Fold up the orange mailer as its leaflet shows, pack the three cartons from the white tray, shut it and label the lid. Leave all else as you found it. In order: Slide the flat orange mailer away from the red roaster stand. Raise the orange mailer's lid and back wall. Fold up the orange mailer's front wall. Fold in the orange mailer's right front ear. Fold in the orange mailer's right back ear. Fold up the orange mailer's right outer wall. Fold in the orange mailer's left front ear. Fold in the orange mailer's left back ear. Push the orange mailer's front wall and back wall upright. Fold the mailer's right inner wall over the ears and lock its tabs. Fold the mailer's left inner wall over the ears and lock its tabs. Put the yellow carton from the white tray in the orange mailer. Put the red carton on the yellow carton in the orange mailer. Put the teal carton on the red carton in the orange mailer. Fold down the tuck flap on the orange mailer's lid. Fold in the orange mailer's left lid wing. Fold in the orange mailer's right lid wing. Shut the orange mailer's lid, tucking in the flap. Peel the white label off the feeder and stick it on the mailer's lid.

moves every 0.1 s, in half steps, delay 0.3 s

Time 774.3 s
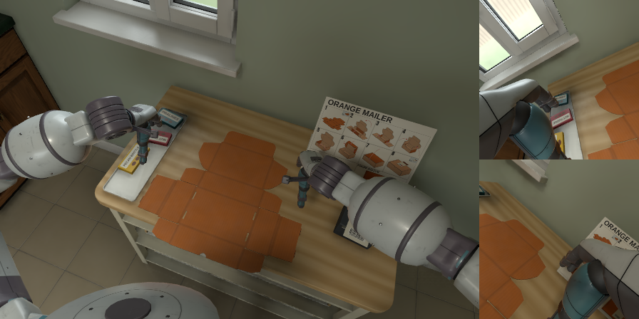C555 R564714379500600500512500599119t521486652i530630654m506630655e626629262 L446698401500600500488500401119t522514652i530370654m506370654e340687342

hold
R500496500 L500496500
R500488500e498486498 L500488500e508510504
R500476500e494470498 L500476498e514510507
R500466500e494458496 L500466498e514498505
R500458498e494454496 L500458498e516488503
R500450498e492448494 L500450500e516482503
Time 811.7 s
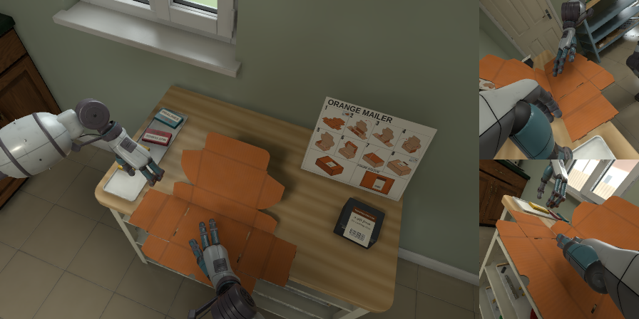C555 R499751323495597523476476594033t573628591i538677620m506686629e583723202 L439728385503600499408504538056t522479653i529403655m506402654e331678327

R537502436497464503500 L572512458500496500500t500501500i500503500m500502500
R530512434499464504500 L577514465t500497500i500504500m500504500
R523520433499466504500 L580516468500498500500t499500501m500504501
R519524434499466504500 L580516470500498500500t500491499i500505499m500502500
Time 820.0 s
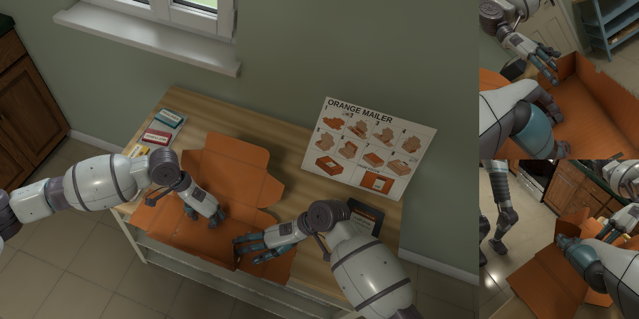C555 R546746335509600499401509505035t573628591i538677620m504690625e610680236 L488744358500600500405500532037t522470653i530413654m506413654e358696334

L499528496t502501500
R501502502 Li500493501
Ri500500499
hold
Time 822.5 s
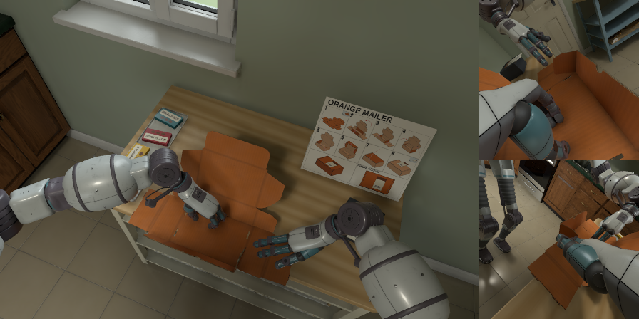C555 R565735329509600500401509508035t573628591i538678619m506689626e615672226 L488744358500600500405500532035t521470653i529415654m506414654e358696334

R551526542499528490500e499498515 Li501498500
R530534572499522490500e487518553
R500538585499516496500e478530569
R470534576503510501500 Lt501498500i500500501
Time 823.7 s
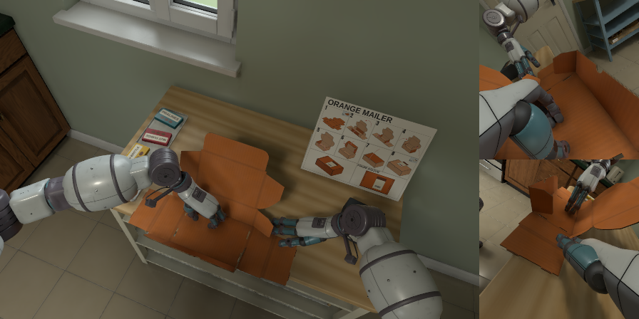C555 R571749340509600496409510541035t573628591i537677620m506689626e612677229 L488744358500600500405500532035t521470653i530415654m506415654e358696334

R460484476e509484482
R452486485 Lt501499500
R450490496m501500501 Li500499500
R447494506 Lt501499500
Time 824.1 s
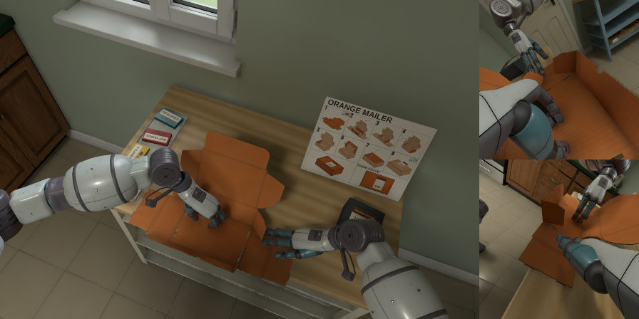C555 R566746331509600497409509541035t573628591i538677620m506689626e615675220 L488744358500600500405500532036t521470653i529415654m506414654e359696334

R449500518m501501499
R453506529
R460512537m501502497 Lt501497500i500501500m500501500
R467516545 Lt501496500
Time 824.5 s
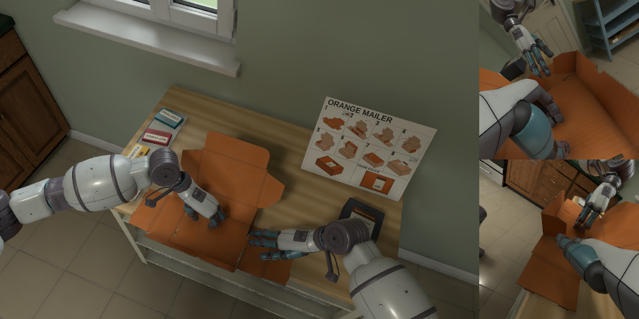C555 R555743330509600497409509541035t573628591i538677619m506688628e615674221 L488744358500600500405500532036t521470653i529415654m506414654e358696334

R480516539m500502498
R492510520
Lt501497500
Lt501498500
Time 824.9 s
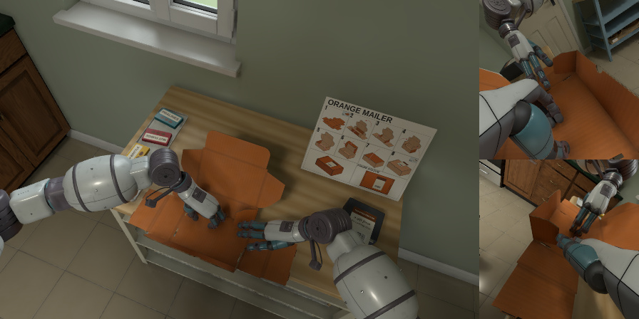C555 R546746338508600496409509541035t573628591i538677619m507689626e611679230 L488744358500600500405500532035t521470653i529415654m506414654e358696334

Lt501499500i501500501m500499500
Rm499500500
Lt501499500
R509496488m499499501 Lt500499500
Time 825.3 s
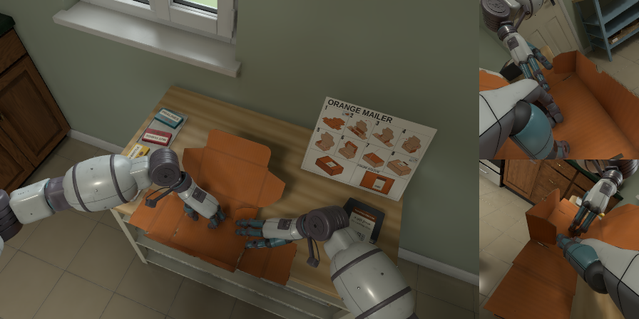C555 R546746339508600497409509541036t573628591i538677619m507691625e610681232 L488744358500600500405500532035t521470653i529414654m506415654e358696334

R521488463
R540486452m499499501e523466445
R556492459e522466448
R563500467499502503500
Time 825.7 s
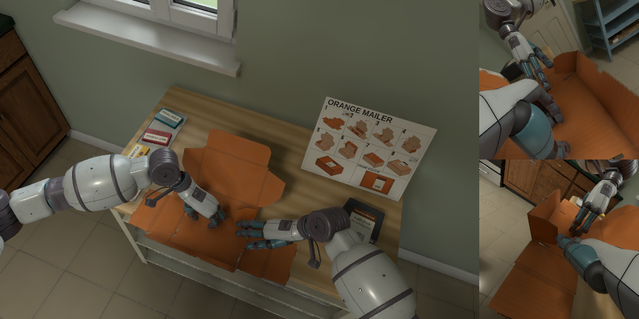C555 R547745337508600497409509541036t573628591i538677619m507690625e611680231 L488744358500600500405500532036t521470653i530415654m506414654e358696334

R559512469499504504500
R543514453503510508500
R519518421507518513500
R501522400510522516500
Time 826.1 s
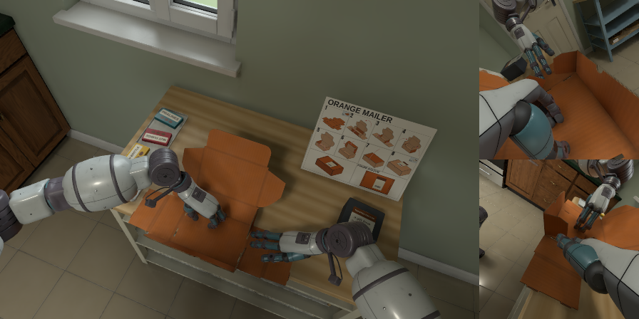C555 R559744328507600497409508542035t573628591i538677619m506689626e615674219 L488744358501600500405500531036t521470653i530415654m506414654e358696334

R489524398510524516500
R476528402510522516500
R465532406510520516500
R461538412509520514500
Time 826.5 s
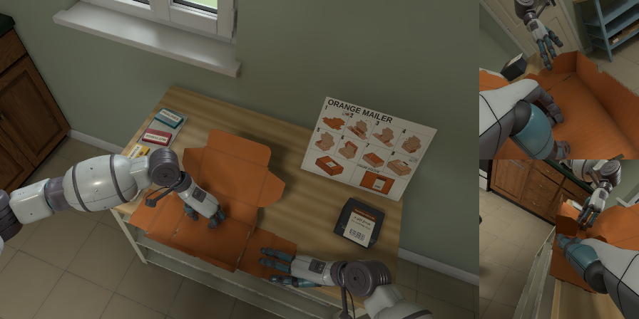C555 R562747310498600502416497554035t573628591i538677619m506689626e618665199 L488744358500600500405500531036t521470653i530415654m506414654e358696334

R460542417509520514500
R463558437510518511500
R469584471510516509500
R476576493507512508500
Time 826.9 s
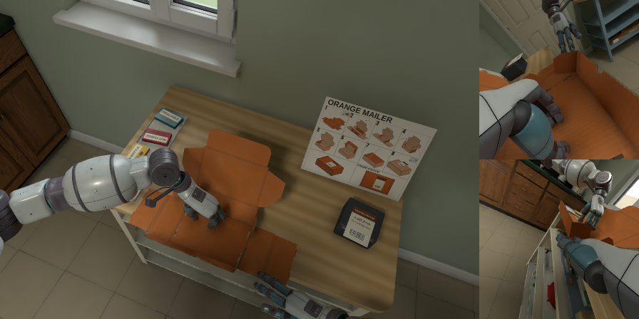C555 R554754290489599511427485566035t573628591i538677619m506689626e618652180 L488744358501600500405501531036t521470653i530415654m506414654e358696334

R488540502
hold
hold
hold
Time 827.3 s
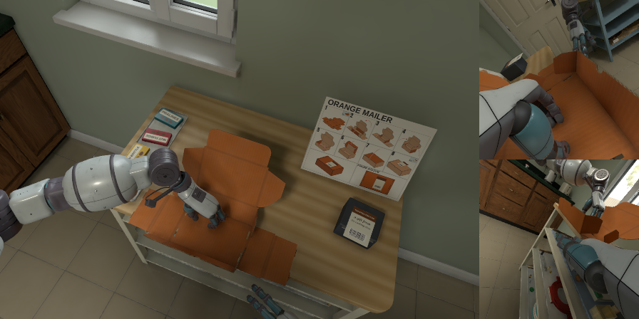C555 R548769284484597518435476572035t573628591i538677619m506689626e617655177 L488744358501600500405500531036t521470653i530415654m506414654e358696334

hold
hold
hold
R501500502
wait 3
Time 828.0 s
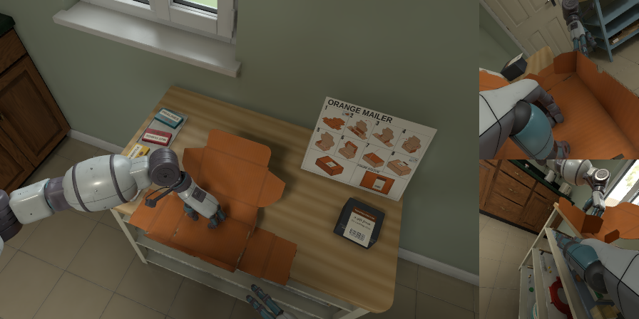C555 R547769284484597519435476572035t573628591i538677619m506689626e617656177 L488744358501600500405500531036t521470653i530415654m506414654e358696334

R507502527e502510516
R515500550e502520529
R520498557498498501500
R515492550
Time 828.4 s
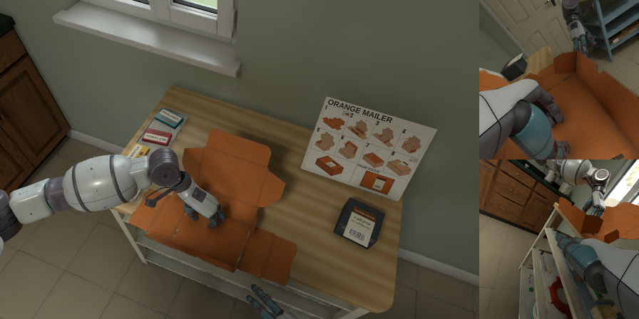C555 R547769284484597518435476572035t573628591i538677619m506689626e617656177 L488744358501600500405500531036t521470653i530415654m506414654e358696334

R511468532
R505444515500498500500
R506436517500488500500m499501499
R510440528499478498500
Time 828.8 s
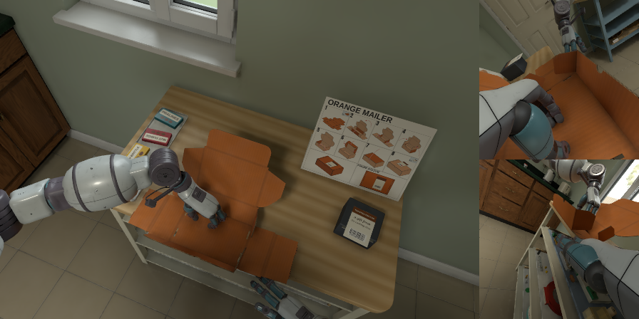C555 R551767295484597518434476571035t573628591i538677619m507689626e617660182 L488744358500600500405500531036t521470653i530415654m506414654e358696334

R511442537497472497500m500502498
R507442538494470494500
R501442538492472490500m500503496
R492442539492474488500
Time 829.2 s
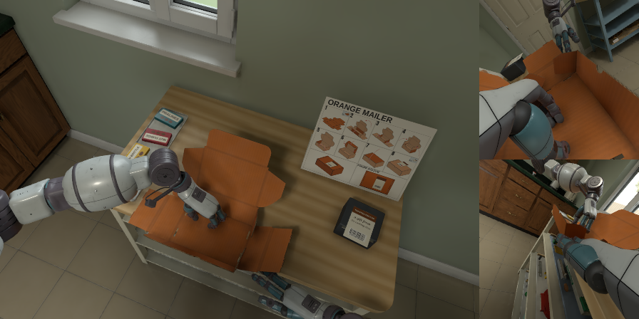C555 R552753299484597516426477563035t573628591i538677619m506688628e618656183 L488744358501600500405500531036t521470653i530415654m506414654e358696334

R487442541492476490500m501504495
R484446538492480490500e502518554
R489468523494488494500e501508540
R495490510
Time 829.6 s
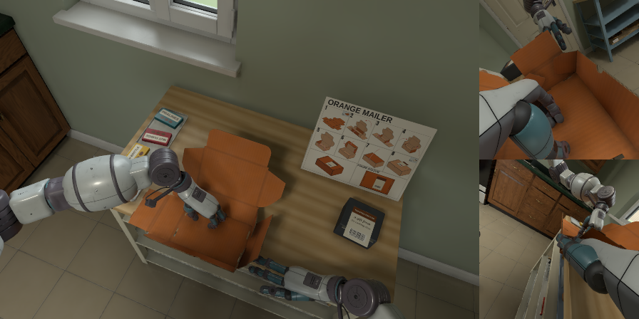C555 R552741306489599507413487548035t573628591i538677619m506688627e619660191 L488744358501600500405500531036t521470653i530415654m506414654e358696334

hold
hold
Rm500499501
Rt512491505i498494507m500496504
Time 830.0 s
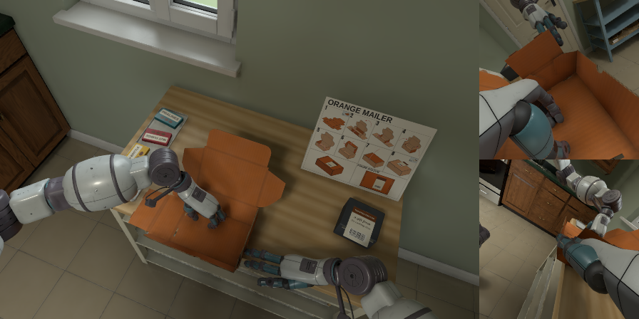C555 R551735310493600503410492542036t573628591i538677619m506690625e619662198 L488744358501600500405500531036t521470653i530415654m506414654e358696334

Rt527461525i496484516m500486513
Rt518425547i494465528m499471520 Li500499500
Rt477396556i494465525m499457522
Rt427395540m499463516
Rt436430518i498482508m500478508
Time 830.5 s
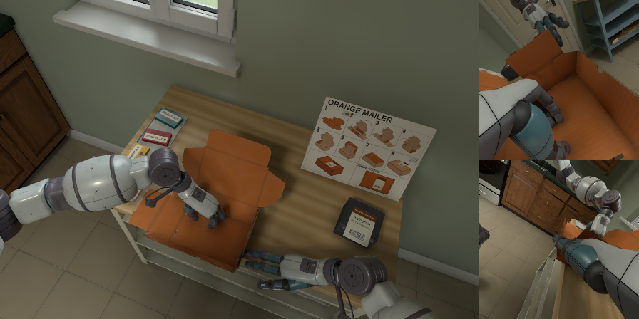C555 R551735310492600504410491542040t585618598i536671626m506685630e619662198 L488744358501600500405500531036t521470653i530415654m506414654e358696334

Rt457466501i499490504m500481504
Rt485485496m501483501
Rt491493498m501485501
Lt501497500i500501500m500501500
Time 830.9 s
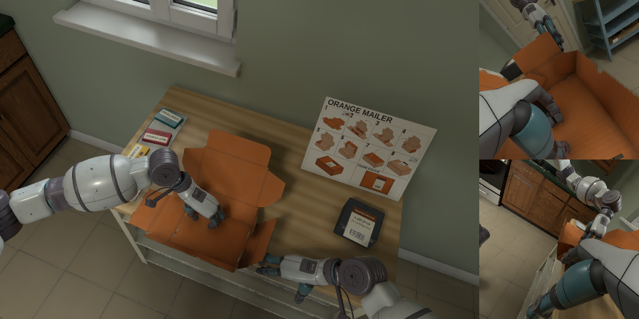C555 R551735310492600504409491542117t539501656i530636651m505640653e619662198 L488744358500600500405500532036t521470653i530415654m506414654e358696334

Rm500501500 Lt501496500i500502500
Rm500506500
Rt500499500m499508499
Rm499507499 Lt501497500i500501500
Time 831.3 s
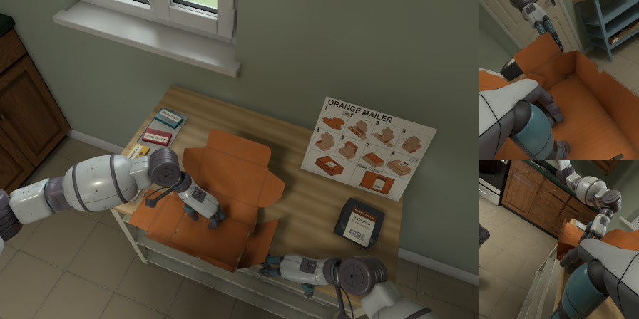C555 R551735310492600504410491542118t522487652i530630653m506622655e619662198 L488744358500600500405500532036t521470653i530415654m506414654e358696334

Rm499505499 Lt501498500m500499500
Lt501499500
R501500504t500503501i500496501m501500500 L497526499i500500501
R510472516499500498500t500506501i500492501m500494500 L495512498
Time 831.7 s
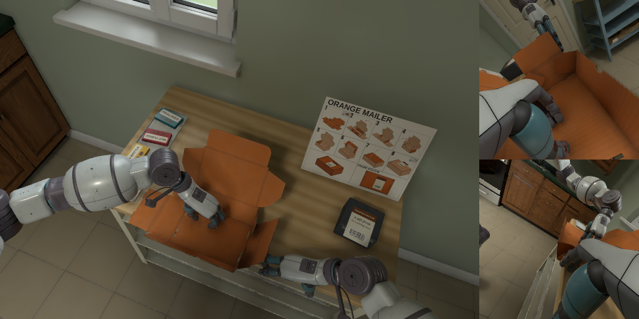C555 R551735310492600504410491542119t522486652i530630654m506629654e619662198 L488744358500600500405500532035t521470653i530414654m506415654e358696334

R519438529499502496500t500509501i500490501m500490500 L492494494500498500500
R523418534499504496500t500510500i500490500m500489500 L485478495
R522416533496504495500t500510500i500490500m500489500 L478468499t500502500i501499500m500499500
R511426532496502495500t500511500i500490500m500489500 L460472506
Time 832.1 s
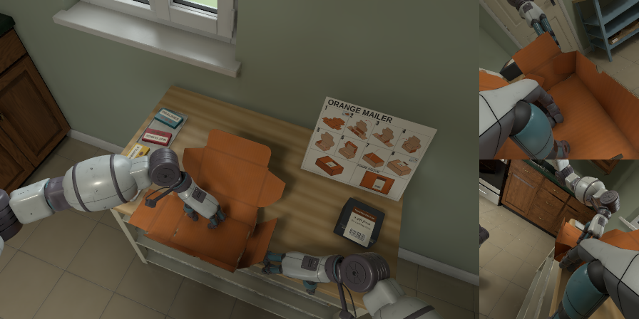C555 R552730312493600504410492542115t522491653i530623655m506628654e619662199 L488744357500600500405500532035t521469653i529415654m506414654e358696334

R502456525t500511500i500489500m500489500 L463488509i500499500e468480494
R498488511t500512500i500489500m500489500 Le485488499
Rt500511500i500489500m500489500
R502504499500502500500t500511500i500495500m500489500
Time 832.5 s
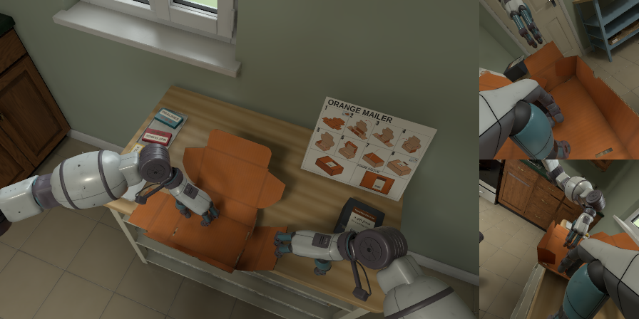C555 R556713319496600502410496544088t522503653i530610655m506614654e620659204 L481738358500600501405500531037t521471653i530414655m506413654e353693333

Rt500504500i500495500m500495500
Rt500503500i500497500m500495500
Rt500498500i500499500m500500501
R500500500t500506500i500496500m500497500 L500500500
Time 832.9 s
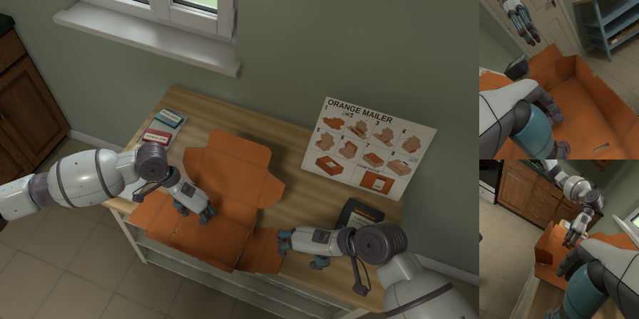C555 R556713320496600502411496545063t522517653i530599655m506600654e620659206 L481738358500600501405500531038t521471653i530413655m506413654e351691333

Rt500501500i500499500m500499500
R499494503t500503500i500498500 L492500503
R494484508499502498500t499500500i500501500m500499500 L479498505
R473482520 L461494510500502500500
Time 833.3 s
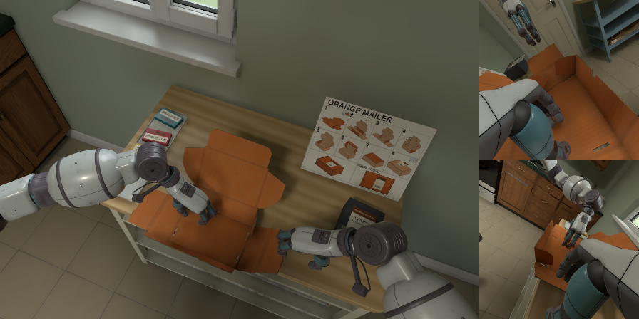C555 R556713320497600502411496545057t522519653i530596655m506598655e620659205 L481738358500600500405500531038t521471653i530413655m506413654e351691333

R442490533499502498500 L444492516
R420498545499502498500 L435490519497502499500
R415498549499504498500 L431490522
R417498546499504498500e482528581 L433490521
